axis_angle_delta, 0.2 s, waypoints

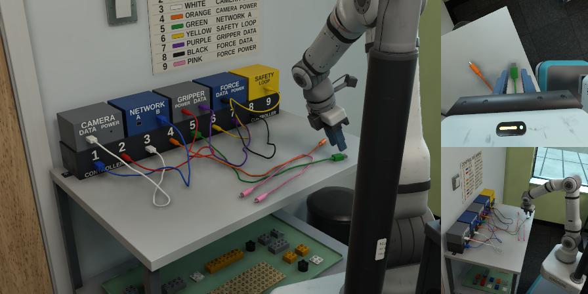R 482 -126 50, 3 -42 -91, -100 -8 0, 28. Camera -541 491 574, 87 -26 -42, -29 -96 -2

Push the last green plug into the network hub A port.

position: 0.1 0.1 -0.9
